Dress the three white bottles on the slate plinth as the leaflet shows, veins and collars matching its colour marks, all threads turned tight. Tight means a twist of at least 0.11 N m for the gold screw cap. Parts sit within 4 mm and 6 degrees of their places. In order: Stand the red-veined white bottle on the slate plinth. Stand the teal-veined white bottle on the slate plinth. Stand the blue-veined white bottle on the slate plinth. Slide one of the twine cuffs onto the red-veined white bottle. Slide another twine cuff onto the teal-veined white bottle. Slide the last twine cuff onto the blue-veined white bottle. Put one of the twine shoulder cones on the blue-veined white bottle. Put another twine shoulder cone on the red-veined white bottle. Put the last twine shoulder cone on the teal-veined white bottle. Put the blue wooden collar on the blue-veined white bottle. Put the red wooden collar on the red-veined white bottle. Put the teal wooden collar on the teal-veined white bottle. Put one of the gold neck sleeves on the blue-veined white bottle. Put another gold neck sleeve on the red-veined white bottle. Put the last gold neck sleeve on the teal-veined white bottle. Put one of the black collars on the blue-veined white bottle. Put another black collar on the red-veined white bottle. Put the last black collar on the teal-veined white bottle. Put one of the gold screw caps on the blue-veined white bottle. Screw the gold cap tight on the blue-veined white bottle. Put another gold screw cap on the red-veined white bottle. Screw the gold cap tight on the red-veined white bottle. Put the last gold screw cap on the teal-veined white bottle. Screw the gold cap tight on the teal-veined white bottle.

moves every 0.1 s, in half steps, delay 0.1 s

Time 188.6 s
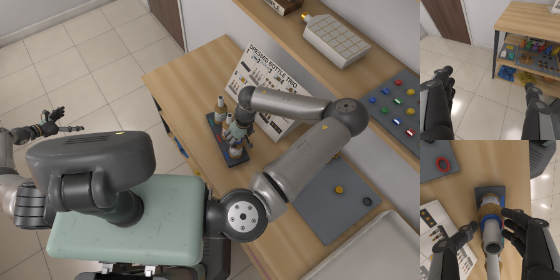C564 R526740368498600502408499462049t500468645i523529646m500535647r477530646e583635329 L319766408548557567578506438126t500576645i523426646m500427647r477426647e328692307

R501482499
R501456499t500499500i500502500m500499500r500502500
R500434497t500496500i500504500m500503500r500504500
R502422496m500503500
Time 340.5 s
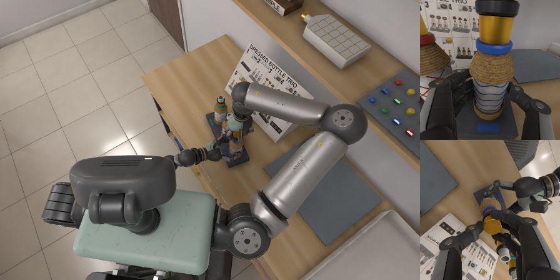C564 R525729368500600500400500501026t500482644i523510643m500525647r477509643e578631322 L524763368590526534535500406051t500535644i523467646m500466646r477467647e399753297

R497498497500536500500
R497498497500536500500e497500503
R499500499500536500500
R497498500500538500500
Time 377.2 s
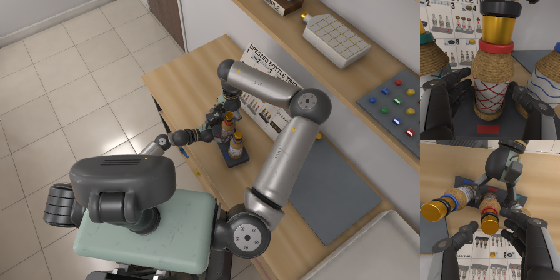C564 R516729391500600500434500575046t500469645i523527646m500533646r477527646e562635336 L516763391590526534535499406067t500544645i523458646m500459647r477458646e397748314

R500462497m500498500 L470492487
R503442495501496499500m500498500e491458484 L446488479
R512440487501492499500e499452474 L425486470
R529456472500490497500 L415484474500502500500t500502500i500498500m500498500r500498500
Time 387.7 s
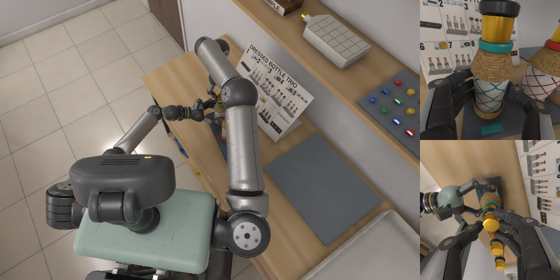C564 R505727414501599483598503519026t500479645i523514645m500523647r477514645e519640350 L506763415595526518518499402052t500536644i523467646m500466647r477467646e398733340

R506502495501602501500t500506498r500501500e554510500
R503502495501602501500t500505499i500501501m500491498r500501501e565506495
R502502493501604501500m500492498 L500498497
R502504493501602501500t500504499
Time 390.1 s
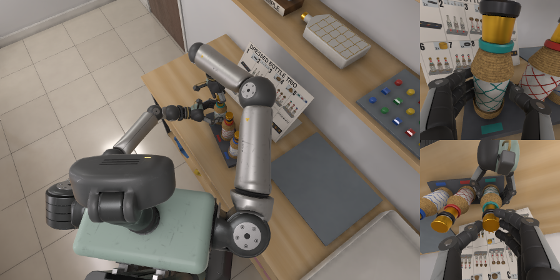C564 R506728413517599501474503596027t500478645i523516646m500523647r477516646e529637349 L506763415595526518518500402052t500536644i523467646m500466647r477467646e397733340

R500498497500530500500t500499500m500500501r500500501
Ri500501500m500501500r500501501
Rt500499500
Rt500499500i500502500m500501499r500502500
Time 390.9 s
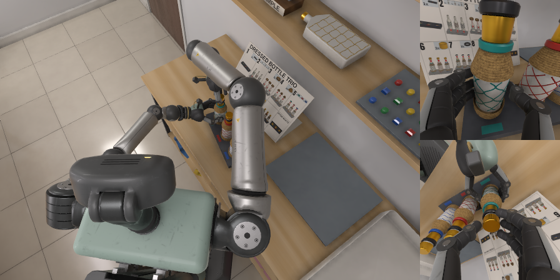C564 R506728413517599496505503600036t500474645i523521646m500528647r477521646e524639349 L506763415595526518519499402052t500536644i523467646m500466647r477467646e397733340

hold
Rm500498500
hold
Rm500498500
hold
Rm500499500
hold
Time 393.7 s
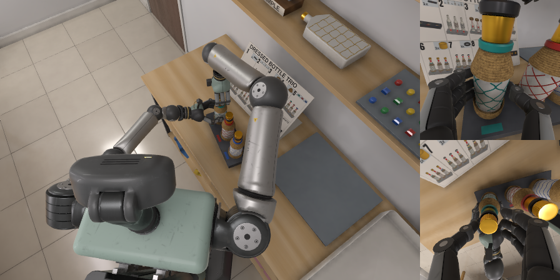C564 R506730413500600500527500404041t500470645i523528646m500528647r477529646e537635346 L506763415595526518519499402052t500536644i523467646m500466647r477467646e397733340

R500498497501398499500e497504503
R500500497500398497500e494506503
R500498497499398499500e491504502
R500498497499398499500e491502502
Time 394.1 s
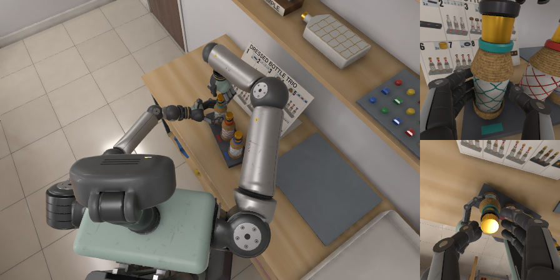C564 R506730414500600500587500450041t500470645i523528646m500528647r477529646e538636347 L506763415595526518519499402052t500536644i523467646m500466647r477467646e397733340

R500498497500398500500e496506504
R499498499500398500500
R500498497500428500500
R499498496501472499500
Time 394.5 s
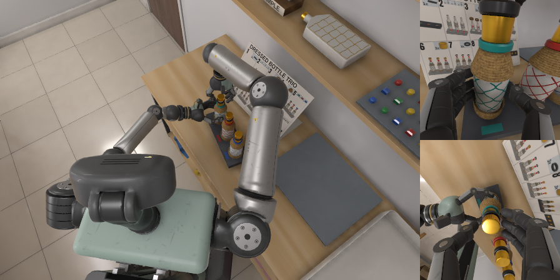C564 R506730414500600500598500521041t500470645i523528646m500528647r477529646e537635346 L506763415595526518519499402052t500536644i523467646m500466647r477467646e398733340

R499498496500494500500
R500498497500500500500
hold
hold
hold
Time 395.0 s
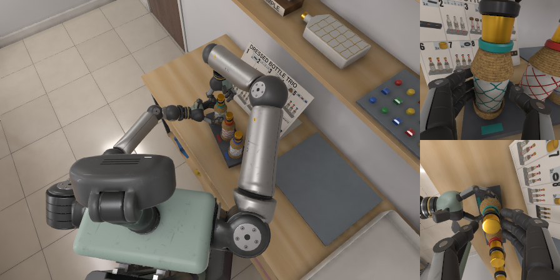C564 R506730414500600500596500528041t500470645i523528646m500528647r477529646e537634346 L506763415595526518519499402052t500536644i523467646m500466647r477467646e398733340

R499498496
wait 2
R501496501t500502499m500499500
R501496504t500504499i500497500m500496500r500496500
Rt500507499i500493500m500493500r500493500
R501498499t500510500i500490500m500490500r500489500
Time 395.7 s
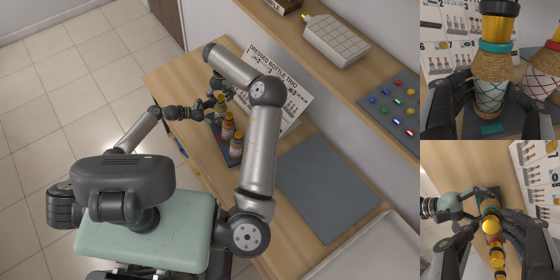C564 R506729414500600500596500528039t500471645i523528646m500527647r477528646e536634346 L506763415595526518519499402052t500536644i523467646m500466647r477467646e398733340

Rt500511500i500489500m500490500r500489500
Rt500502499i500501500m500499499r500500499
Rt500508496i500500499m500495497r500500498
Rt500515493i500498498m500490496r500497498
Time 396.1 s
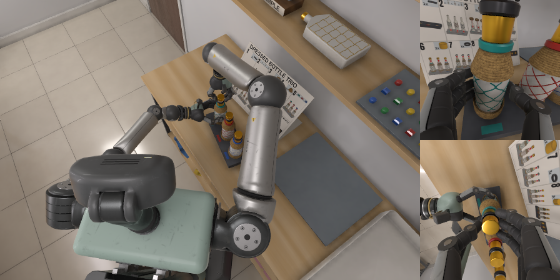C564 R506729415500600500596500528028t500477645i523518646m500523648r477518646e536634346 L506763415595526518519499402052t500536644i523467646m500466647r477467646e398733340

Rt500517493i500494498m500489496r500495498
Rt500518493i500492498m500485496r500492498
Rt500516494m500484496
Ri500496499m500481495r500495499
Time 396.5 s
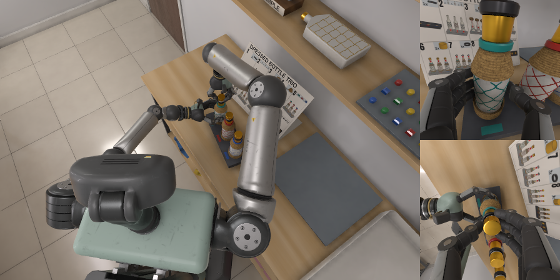C564 R506729415500600500596500528026t500481643i523515644m500525647r477515644e536634346 L507763415595526518519499402052t500536644i523467646m500466647r477467646e398733340

Rt500515494i500497499m500479494
Rt500516494
R500498497500506500500
R500498497500542500500
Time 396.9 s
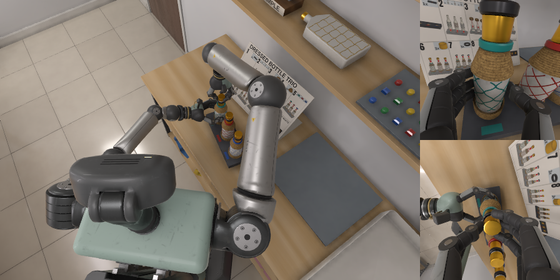C564 R506729415500600500596500527025t500482643i523511643m500525647r477512644e536634346 L507763415595526518519499402052t500536644i523467646m500466647r477467646e398733340

R500498497501578501500
R500498497501596501500
R500500497501598501500
R499500496501596501500
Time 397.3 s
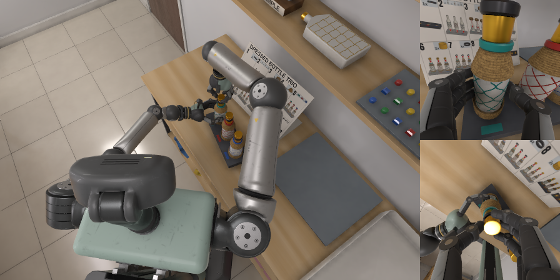C564 R506729415501600500595500470025t500482644i523511643m500525647r477512644e537637347 L506763415595526518518500402052t500536644i523467646m500466647r477467646e398733340

R500500497500598503500i500499500m500478493r500497499e498520507
R500498497500598503500e494512505
R499498496501598501500e493506504
R499500496501598501500e494502503
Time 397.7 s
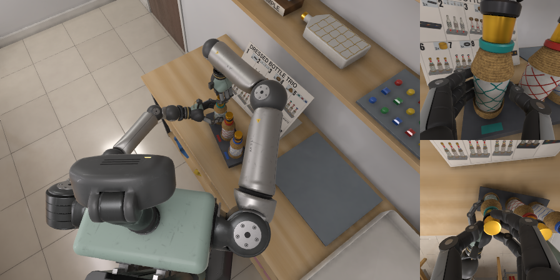C564 R506729415500600500550500413025t500482644i523510643m500525647r477512644e538641348 L506763415595526518518500402052t500536644i523467646m500466647r477467646e397733340

R500500497501596501500
R500500497501598501500e494504503
R500500497501598501500
R499498496501598501500e494504503
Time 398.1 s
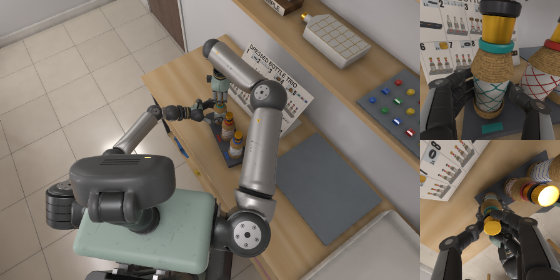C564 R506729414500600500479500402025t500482644i523510643m500525647r477512644e538641348 L506763415595526518519500402052t500536644i523467646m500466647r477467646e397733340

R500500497501598501500e493498501
R500500497501598501500
R500500497501598501500e497506503
R500500497501598501500e493496501
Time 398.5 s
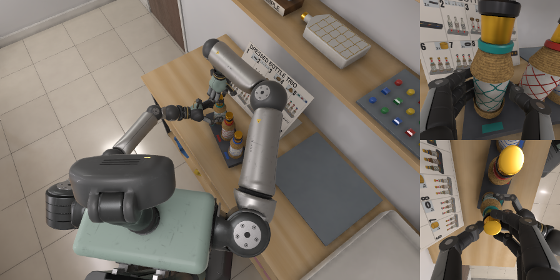C564 R506730414500600500419499442025t500482644i523510643m500525647r477512644e539641348 L506763415595526518519499402052t500536644i523467646m500466647r477467646e397733340

R499498499503600500500
R499500499503598500500e494504503
R500500497501592501500
R500498497501570501500e493504504
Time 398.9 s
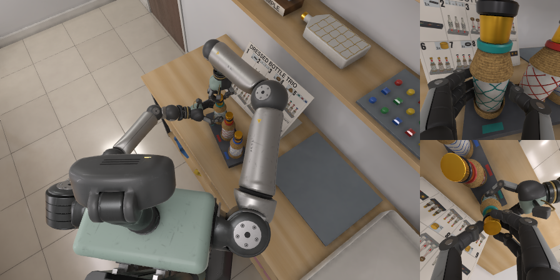C564 R506730414500600500401500512025t500482644i523510643m500525647r477512644e539641348 L506763416595526518519499402052t500535644i523466646m500466647r477467646e397733340

R501500499500550500500e490498501
R501500499500538500500 Lt500479495i500513497m500513497
R500498497500536500500
R500500497500538500500
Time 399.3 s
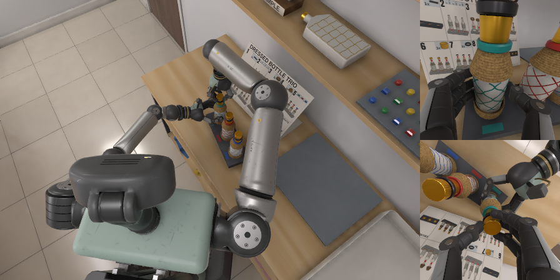C564 R506730414500600500412500548025t500482644i523510643m500525647r477512644e539641348 L506763416595526518519499402052t500535644i523466646m500466647r477467646e398733340

R500500497501538501500e494502503
R501498499501536499500
R501498499501536499500
R499500499501536501500e493504504
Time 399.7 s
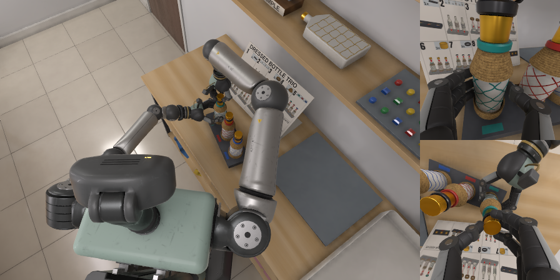C564 R506730414500600500429500570025t500482644i523510643m500525647r477512644e539641348 L506763416595526518519499402052t500535644i523466646m500466647r477467646e398733340

R501500499500536500500
R501498499500528500500e487500504
R500498497500518500500
R500498497500512500500
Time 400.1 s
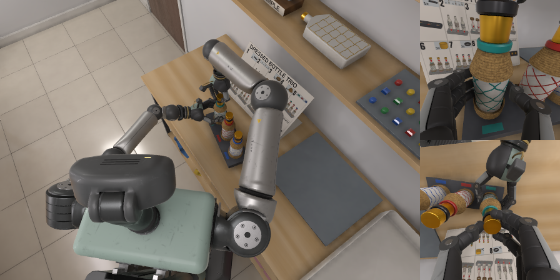C564 R506730414500600500447500585025t500482644i523510643m500525647r477510643e539641348 L506763415595526518518499402052t500535644i523466646m500466647r477467646e398733340

R500500497500512500500
R500500497500514500500
R500498497500498500500 L500498497500500500500
hold
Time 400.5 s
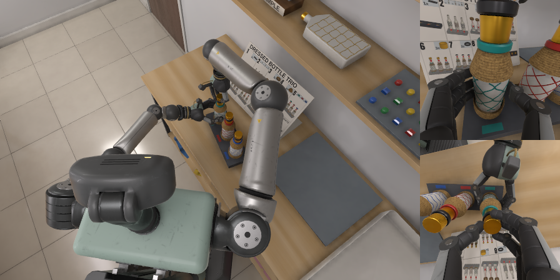C564 R506730414500600500454500589025t500482644i523510643m500525647r477510643e539641348 L506763415595526517518499402052t500535644i523466646m500466647r477467646e398733340

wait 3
Rt500513495i500499500m500481494r500499500 Lt500482497i500511498m500511498r500511498
Rt500506498m500492498 Lt500492499i500505499m500505499r500504499
Rt500499500i500501500m500500501r500501500 Lt500501500i500499500m500499500r500499500
Rm500501500
Rt500499500i500502500r500502500 Lt500501500i500499500m500499500r500499500
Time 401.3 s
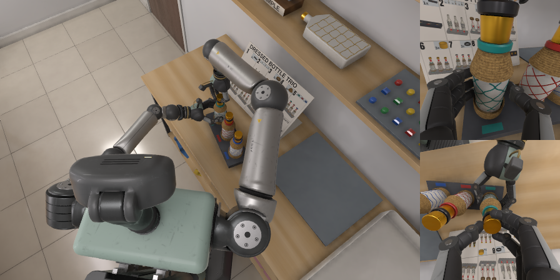C564 R506730414500600500450500587028t500481644i523510643m500526648r477510643e539641348 L506763415595526517518498402054t500537645i523465646m500464647r477465646e398732340

Ri500502500m500501499r500502500 Lt500501500
Rt500498499i500503500m500502499r500503500 Lt500502500i500498500m500498500r500498500
Rt500494500i500509502m500506500r500509502 Lt500506500i500494500m500494500r500494500
Rt500489501i500514503m500507500r500514503 Lt500507500i500493500m500493500r500493500
Ri500514503m500504500r500514503 Lt500505500i500495500m500496500r500495500
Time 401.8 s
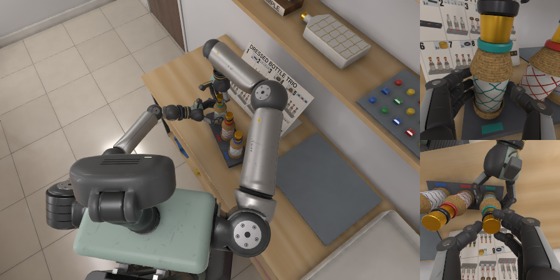C564 R506730414500600500451500587035t500477644i523515644m500530647r477515644e539641348 L506763415595526517518499402061t500540645i523462646m500461647r477462646e398733340

Rt500494501i500510502m500500499r500510502
Ri500506501r500506501
Rm500497500 L499498499
R500482497e490488498 L483494496
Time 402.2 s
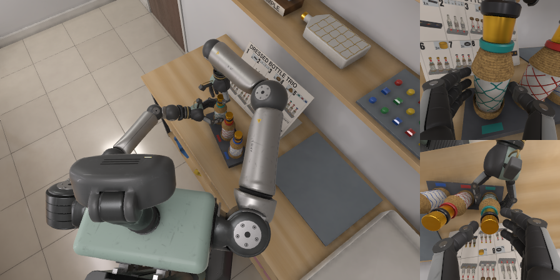C564 R506730414500600500451500587044t500470645i523527646m500531646r477527646e539641348 L506763415595526517518499402067t500543645i523458646m500458647r477458646e398733340

R500460497t500499500i500502500m500499500r500502500e485470492 L462490491m500499500
R499436496t500495500i500505500m500503500r500505500e482462489 L440486487t500504500i500496500m500496500r500496500
R497420494t500492500i500508500m500507500r500509500e477456486 L423486483t500508500i500492500m500492500r500492500
R500416497t500489500i500511500m500510500r500511500e470452484 L422484484t500511500i500489500m500490500r500489500
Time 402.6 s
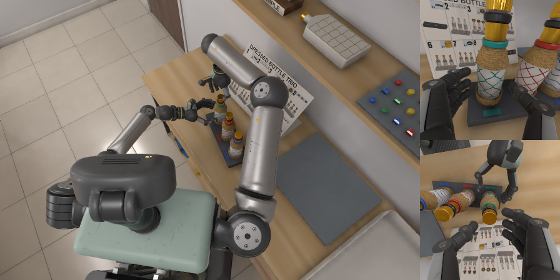C564 R506720414500600500451500587045t500468645i523531647m500531647r477530646e537635346 L497761414595526518519499402071t500545645i523457646m500456647r477457646e391734338

R500422497t500488500i500512500m500512500r500512500e468460485 L427486485
R503440497t500487500i500512500m500512500r500512500e474474491 L444488488
R503460497t500487500i500512500m500512500r500512500 L461492492i500498500
R503478497t500488500i500511500m500511500r500511500 L480494496
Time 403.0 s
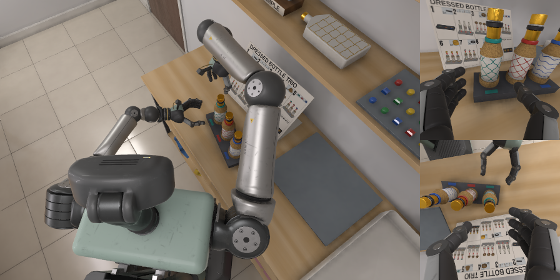C564 R506705414500600500451500587071t500455645i523544647m500544647r477544647e533626343 L482759411595526518519499402088t500554645i523447646m500448647r477447646e379734333

L495496497
hold
hold
hold
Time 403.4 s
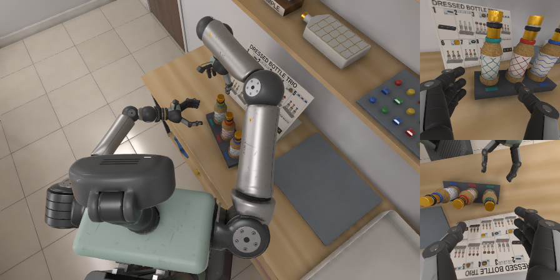C564 R506704414500600500451500587089t500446645i523553647m500553647r477553647e532624342 L481758411595526517518499402089t500554645i523447646m500448647r477447646e377734332

hold
hold
L503498497
hold
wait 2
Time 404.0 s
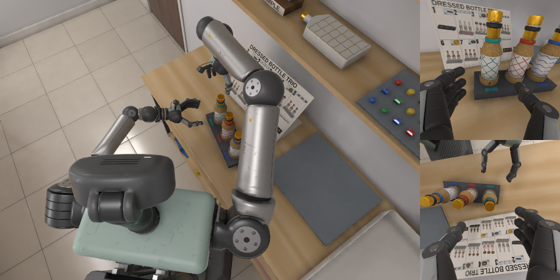C564 R506704414500600500451500587090t500445645i523553647m500553647r477553647e532624342 L481758411595526517518499402089t500554645i523447646m500448647r477447646e378734332

hold
hold
hold
hold
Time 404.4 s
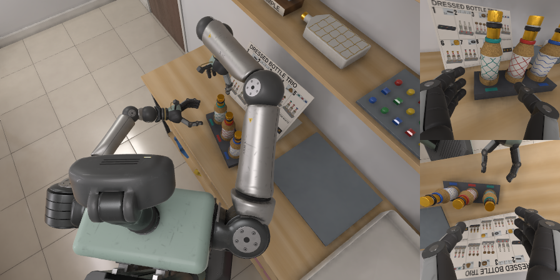C564 R506704414500600500451500587090t500445645i523553647m500553647r477553647e532624342 L481758411595526517518499402089t500554645i523447646m500448647r477447646e378734332

hold
hold
hold
hold
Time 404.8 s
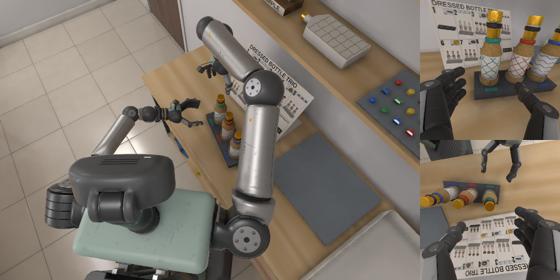C564 R506704414500600500451500587090t500445645i523553647m500553647r477553647e532624342 L481758411595526517518499402089t500554645i523447646m500448647r477447646e378734332

done
